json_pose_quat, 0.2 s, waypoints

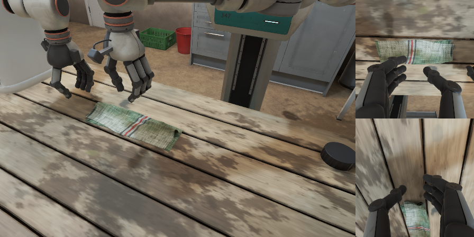R 590 -393 49, 0 0 -100, -100 5 0, 36, tips 0 -27 145, 23 26 146, 0 26 146, -23 26 147. L 595 -178 115, 0 0 -100, -5 -100 0, 36, tips 0 28 145, 23 -26 147, 0 -26 147, -23 -26 146. Base. Camera 965 147 402, -70 -35 -62, -46 89 2
{"right": {"position": [0.590, -0.393, 0.049], "rotation": [0.001, -0.690, 0.724, 0.000], "gripper": 0.036, "thumb": [0.000, -0.027, 0.145], "index": [0.023, 0.026, 0.146], "middle": [0.000, 0.026, 0.146], "ring": [-0.023, 0.026, 0.147]}, "left": {"position": [0.595, -0.178, 0.115], "rotation": [0.001, 1.000, -0.023, 0.001], "gripper": 0.036, "thumb": [0.000, 0.028, 0.145], "index": [0.023, -0.026, 0.147], "middle": [0.000, -0.026, 0.147], "ring": [-0.023, -0.026, 0.146]}, "base": [0.000, 0.000, 0.000]}

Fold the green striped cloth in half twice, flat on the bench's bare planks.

{"right": {"position": [0.591, -0.384, 0.046], "rotation": [-0.003, -0.703, 0.711, 0.002], "thumb": [0.000, -0.028, 0.146], "index": [0.023, 0.026, 0.147], "ring": [-0.023, 0.027, 0.147]}, "left": {"gripper": 0.037, "thumb": [0.000, 0.028, 0.144], "middle": [0.000, -0.026, 0.146]}}
